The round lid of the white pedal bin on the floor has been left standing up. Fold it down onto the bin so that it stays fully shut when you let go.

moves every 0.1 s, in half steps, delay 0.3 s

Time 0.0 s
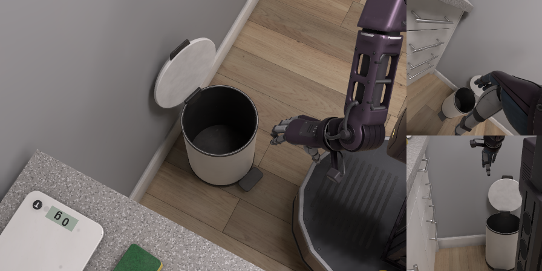C568 R540762341500600500412500547080t513490603i518589604m503590605r489590602l476588586e576681385

hold
R500506500
R500520500e500518500
R500536500e500536500
R500544500e500544500
R500544500e498544500
R500536498e502540500
R500522498e503528503
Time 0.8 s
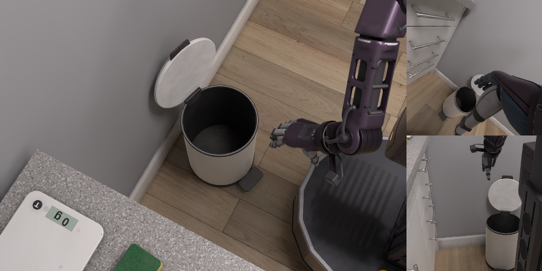C568 R540768341500600500412500547080t513490603i518589604m503590605r489590602l476588586e576685385

hold
hold
hold
hold
hold
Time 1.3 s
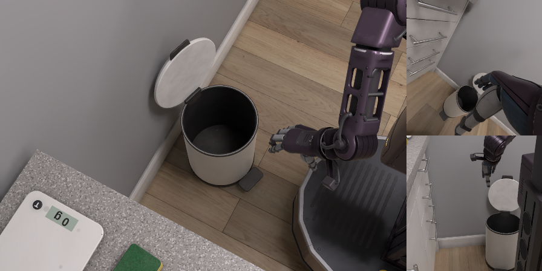C568 R540774341500600500412500547080t513490603i518589604m503590605r489590602l476588586e576693385

R486508525500500502500e482516533
R467516552497502503500e465536570
R453522573495502505500e458556595
R449526582496502507500e464566606
R446530588496504507500e489544588
R445530590496504507500e511518564
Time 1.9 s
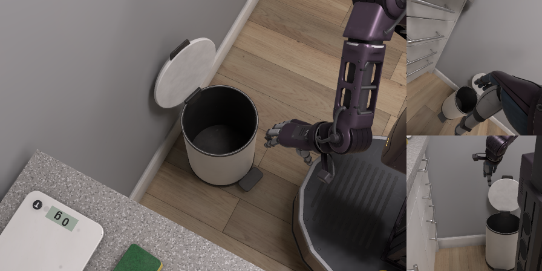C568 R537776347499600499412500548080t513490603i518589604m503590605r489590602l476588586e573697392

R445526590496504509500e513518563
R443526589496502509500e509536572
R443528589496504509500e509546574
R443528589494504509500e513544567
R443526589493504511500e514542559
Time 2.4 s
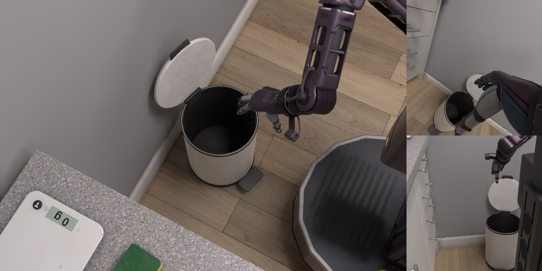C568 R522784370492600494414496550080t513490603i518589604m503590605r489590602l476588586e570708415

R443528589495504511500e514542551
R444528587495504511500e514544545
R444528587493504511500e513544540
R445526590493504513500e512544536
R446526588493504513500e507546529
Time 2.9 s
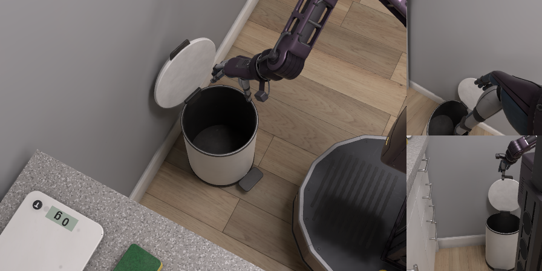C568 R506792395484598489416492553080t513490603i518589604m503590605r489590602l476588586e573720433

R444528587493506513500e503552523
R442528585492506515500e500554518
R445526581492506517500e504564519
R451526576492506517500
R462522563492506515500
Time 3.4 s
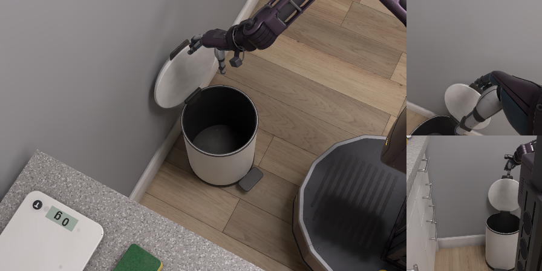C568 R490800419474595484419488557080t513490603i518589604m503590605r489590602l476588586e576733442

R471514544493504511500
R482504522496502507500
hold
hold
hold
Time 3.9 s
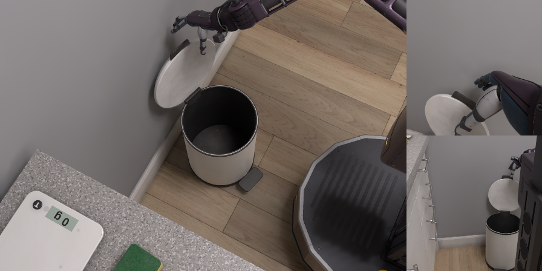C568 R479807438463590478423483562080t513490603i518589604m503590605r489590602l476588586e575746444

R499498498
hold
R498506493t500511501i500489501m500488500r500488500l500491504
R493522486i500488501
R490534481501500502500t500513501i500487500m500488500r500489500l500493504
R490536481503500503500t500511500i500489500m500488500r500489500l501493503
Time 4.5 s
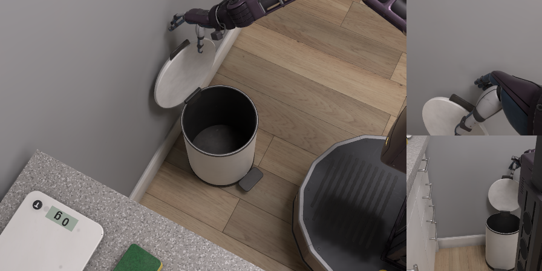C568 R478807439461590478424482562080t513490603i518589604m503590605r489590602l476588586e575747444

R497534477505498503500t500503500i500499500m500499500r500494500
R507530471509496506500t501514499i500494500m500496499r500493500l500492501
R519520465510494509500t500504500m500495500r500496500l500495500
R527510463510494509500t500504500i500501500m500495500l500496500e515518514
R535508459512494509500t500502500i500499500m500499500r500496500l500497500
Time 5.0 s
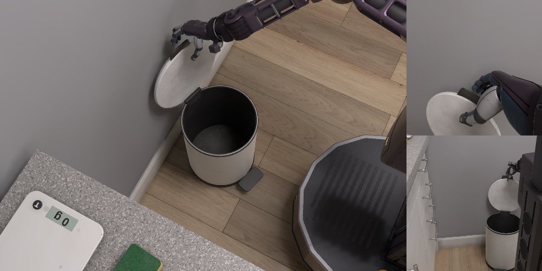C568 R476816435460589479423480561053t513506605i518572606m503572605r490572602l477576591e572755441

R542512453514494510500t500513498i500493499m500499499
R548518448514492512500t501522495i500487498m500497499
R552524440516490512500t500496500i500498500m500498500r500502500l500502500e520536509
R559534436518490513500r500502500l500502500e516544502
R562544433519488515500i500506501e514552495
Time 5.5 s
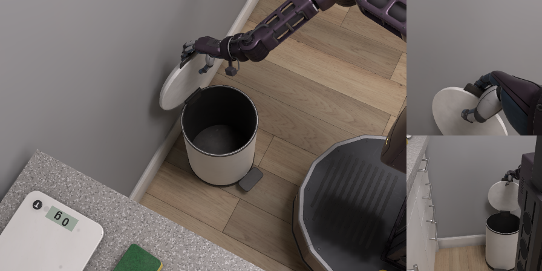C568 R484820425454588487423467554042t513515604i518570605m503569605r490567602l477568592e577762445

R562554433521488515500e511560488
R559564434521488515500i500501500e509568480
R553572441521488515500i500499500e509572471
R549578444521488515500i500499500e523588466
R543582449521488515500e541602460
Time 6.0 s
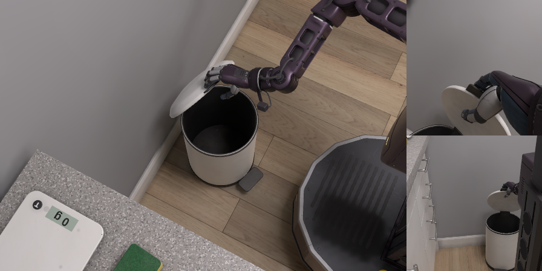C568 R499829408443582497424448539043t513512604i518568605m503567605r490568602l477570592e582775445

R540586456520488517500e548600454
R533586465520490517500e541586448
R526584469519490515500e532570446
R521576474518490513500
R517564480514492510500t499500500
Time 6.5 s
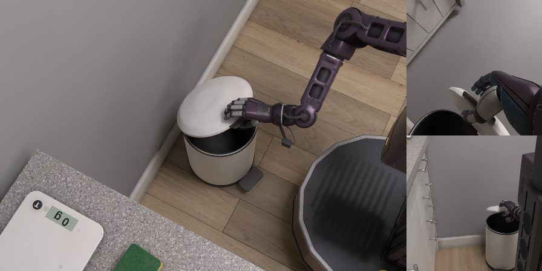C568 R511850394431572505430432519044t513511604i518568605m503567605r490568602l477570592e590799436

R514552483512494509500e515534454
R512542486509494506500e516530459
R509532490507496504500e508520469
R503522495t500501500
R500516498502500500500
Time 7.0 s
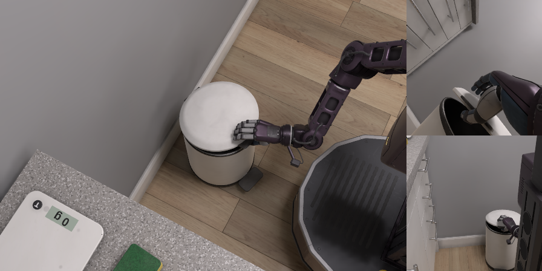C568 R516869388422562509437422503044t513510604i518568605m503567605r490568602l477570592e595813421

R500512500
R500508498e507508489
R500506500500500500500t499502500e511508490
R500506500e506506491
R500508500e500504492
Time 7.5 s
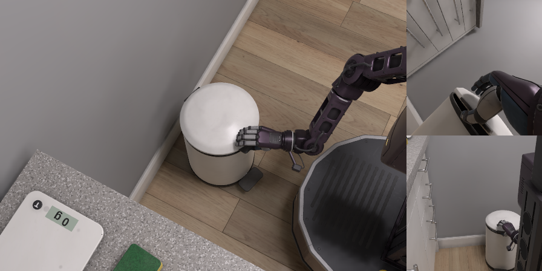C568 R518876387421560510439421499045t513510604i518568605m503567605r490568602l477570592e596817415

R500508500e498504493
R500506500
R500506500
R498508500
hold
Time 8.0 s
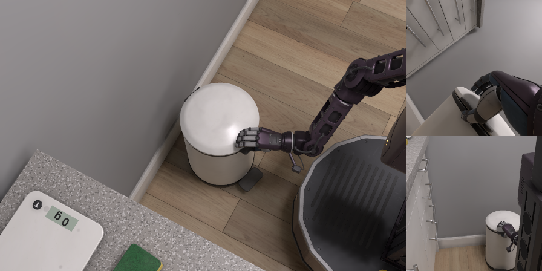C568 R518878386421560510439421499044t513511604i518568605m503567605r490568602l477570592e597818412

hold
Rt501500500
hold
hold
R517498488499502498500t500488500i500512500m500512500r500512500l500508499
R534492477498504493500t500478499i500521499m500522501r500521500l500516495
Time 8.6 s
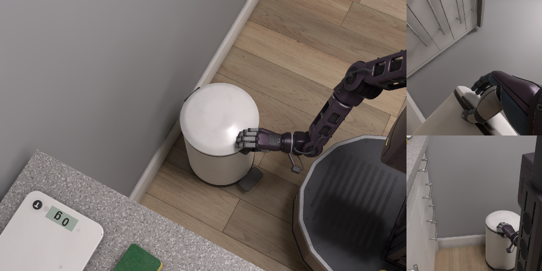C568 R518879387421560510439421499043t512512604i518568605m503567605r490568602l477570592e597819411

R546474470497506489500m500520500
R549452467495506486500r500511499l500508496
R540432473495506486500i500503499l499505497
R525414481497504489500l499504498e539490544
R513410489498504491500e534490537
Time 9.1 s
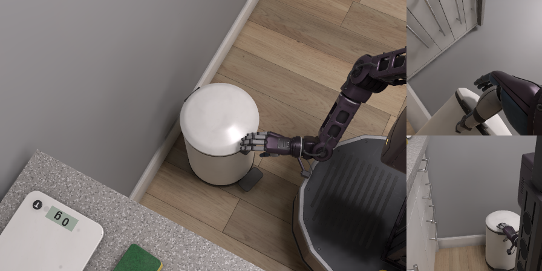C568 R526875382425566511434425503080t513491604i518588605m503588606r489588603l477583588e602819416

R508414494498504493500e529494526
R503430497497502495500e519494515
R500448498499502498500e515498508
R498472500e510500502
R498490500500500500500
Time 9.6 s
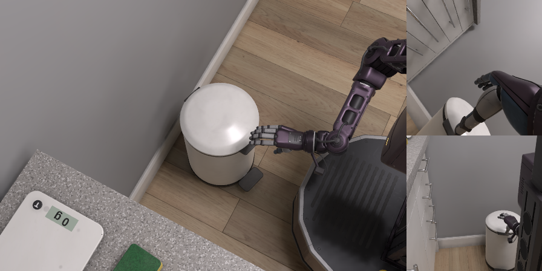C568 R531853378433573511427432508080t513490603i518589604m503590605r489590602l476588586e611816426

hold
hold
hold
hold
R499500498
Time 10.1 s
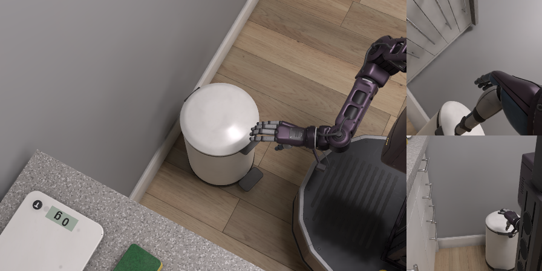C568 R531848378434574511427433509080t513490603i518589604m503590605r489590602l476588586e613816427

hold
hold
hold
hold
hold
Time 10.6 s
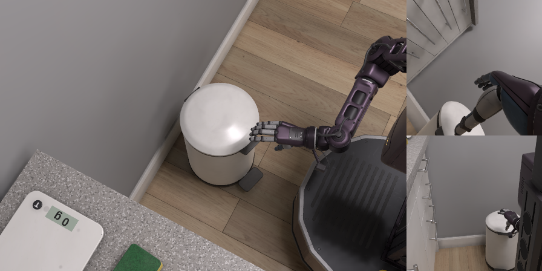C568 R531848378433574511427433509080t513490603i518589604m503590605r489590602l476588586e613816427

done
